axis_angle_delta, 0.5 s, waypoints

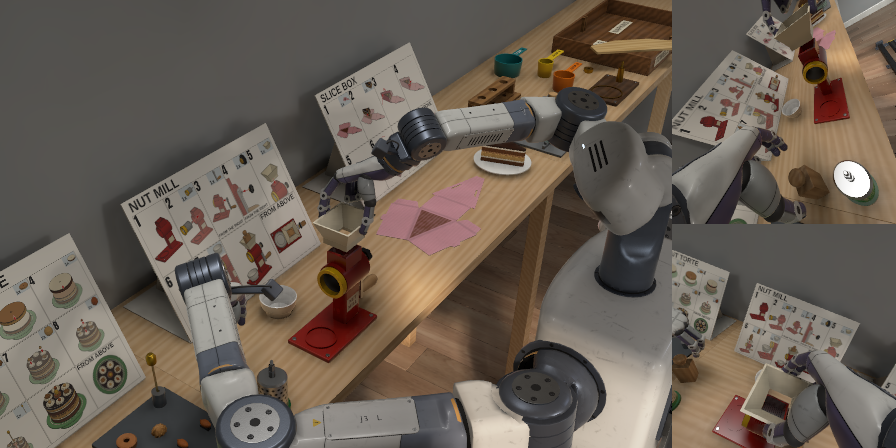R 588 -116 1094, 1 34 -94, 100 -1 0, 70, tips 15 5 124, 24 91 125, 6 89 125, -10 43 56, -22 42 51. L 629 163 989, 0 0 -100, -53 85 0, 74, tips 15 -2 125, 24 -91 125, 6 -91 126, -10 -40 66, -21 -39 60. Base. Camera -162 987 1956, 48 -69 -55, -82 -58 1

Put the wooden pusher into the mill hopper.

right position: -0.1 0.0 -1.9; rotation: 0.30 0.17 -0.94 0.3; gripper: 5.5; thumb: 0.2 3.2 -0.4; index: -0.1 -1.7 0.0; middle: -0.1 -1.6 -0.2; ring: 0.0 -0.1 0.0; little: 0.0 0.0 0.0
left position: 0.1 0.1 -3.6; gripper: 6.1; thumb: 0.0 -0.7 0.0; index: 0.0 0.7 0.0; middle: 0.0 0.6 0.0; ring: 0.0 0.0 0.0; little: 0.0 0.0 0.0
base: 0.0 0.0 0.0
